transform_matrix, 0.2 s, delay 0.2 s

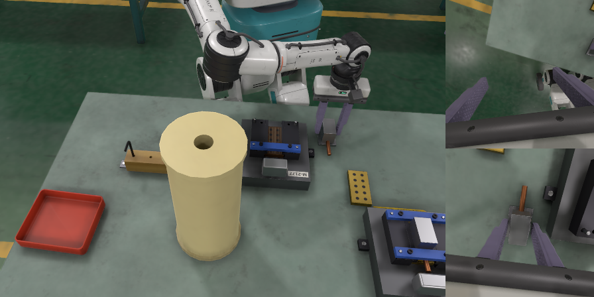R 380 35 34, 0 0 -100, -43 -90 0, 46. L 398 362 293, 0 0 -100, 0 -100 0, 128. Base. Camera 952 -484 790, -61 22 -76, 34 94 0
right matrix: 0.904 -0.428 -0.001 0.380 -0.428 -0.904 -0.002 0.035 0.000 0.002 -1.000 0.034; gripper: 0.046
left matrix: 1.000 0.002 0.000 0.398 0.002 -1.000 0.000 0.362 0.000 0.000 -1.000 0.293; gripper: 0.128
base: 0.000 0.000 0.000

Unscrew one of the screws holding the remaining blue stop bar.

right matrix: 0.930 -0.368 0.001 0.381 -0.368 -0.930 0.000 0.028 0.001 0.000 -1.000 0.077; gripper: 0.015
